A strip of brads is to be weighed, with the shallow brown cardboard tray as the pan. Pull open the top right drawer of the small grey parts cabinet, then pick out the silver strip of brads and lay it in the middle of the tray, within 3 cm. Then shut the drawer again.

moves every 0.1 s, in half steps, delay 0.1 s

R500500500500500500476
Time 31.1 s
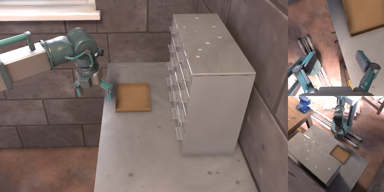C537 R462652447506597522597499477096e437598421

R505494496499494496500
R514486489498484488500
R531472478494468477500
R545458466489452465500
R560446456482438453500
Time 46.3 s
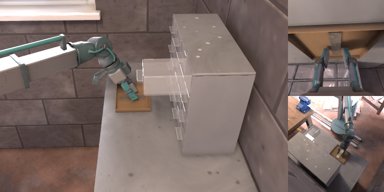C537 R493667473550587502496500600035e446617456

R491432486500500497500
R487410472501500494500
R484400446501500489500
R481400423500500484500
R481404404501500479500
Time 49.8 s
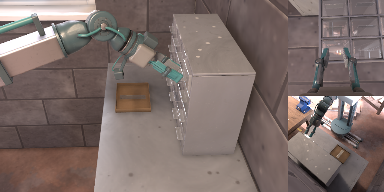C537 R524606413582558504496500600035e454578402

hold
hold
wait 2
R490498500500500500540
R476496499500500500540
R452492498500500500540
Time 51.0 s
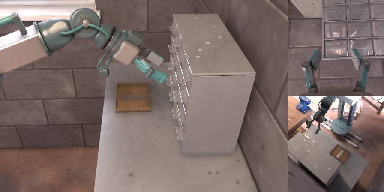C537 R510603412582557504496500600090e440576400

R453492497
R467496498
R483498501
hold
R498500501
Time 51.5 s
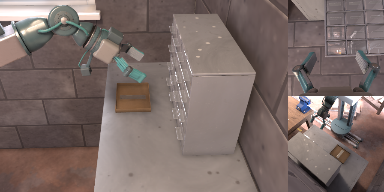C537 R502602412582557504496500600096e433576399

hold
hold
hold
hold
hold
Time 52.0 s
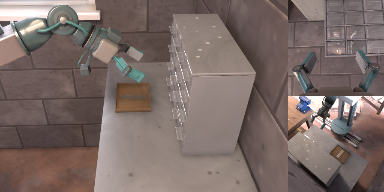C537 R502602412582557504496500600096e433576400

hold
hold
hold
hold
hold
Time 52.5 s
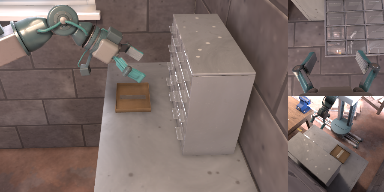C537 R502602412582557504496500600096e433576400

done
